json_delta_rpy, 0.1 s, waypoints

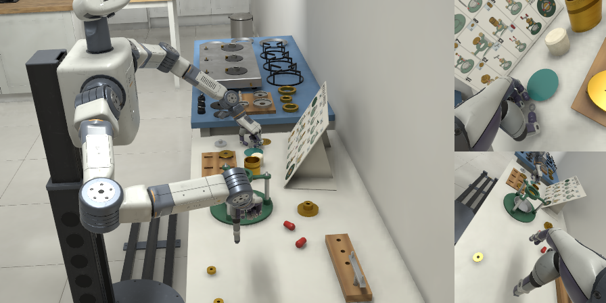R 437 -345 173, 0 0 -100, 27 96 0, 96, tips 15 -9 124, 24 103 125, 6 103 125, -10 40 66, -21 39 59. L 520 462 -2, 0 0 -100, -87 50 0, 14, tips 17 -27 106, 17 -68 108, 6 -44 75, -10 -40 66, -22 -39 59. Base. Camera 390 -1559 1047, 1 89 -47, 100 -4 -4

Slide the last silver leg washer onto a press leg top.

{"right": {"position": {"x": 0.0, "y": -0.2, "z": -0.2}, "rotation": {"roll": 0.3, "pitch": 0.1, "yaw": 0.0}, "thumb": {"thumb_x": 0.1, "thumb_y": -0.6, "thumb_z": -0.3}, "index": {"index_x": 0.0, "index_y": 0.0, "index_z": 0.1}, "middle": {"middle_x": 0.0, "middle_y": 0.4, "middle_z": 0.0}, "ring": {"ring_x": 0.0, "ring_y": -0.1, "ring_z": 0.0}, "little": {"little_x": 0.2, "little_y": -0.1, "little_z": -0.3}}, "left": {"position": {"x": -0.9, "y": 0.6, "z": -1.6}, "grip": 0.14, "thumb": {"thumb_x": 0.0, "thumb_y": -0.2, "thumb_z": 0.3}, "index": {"index_x": -0.1, "index_y": -0.1, "index_z": 0.0}, "middle": {"middle_x": 0.0, "middle_y": 0.0, "middle_z": 0.1}, "ring": {"ring_x": -0.1, "ring_y": 0.0, "ring_z": 0.0}, "little": {"little_x": 0.2, "little_y": 0.2, "little_z": -0.1}}, "base": {"forward": 0.2, "left": -0.3, "turn_left": 0.0}}
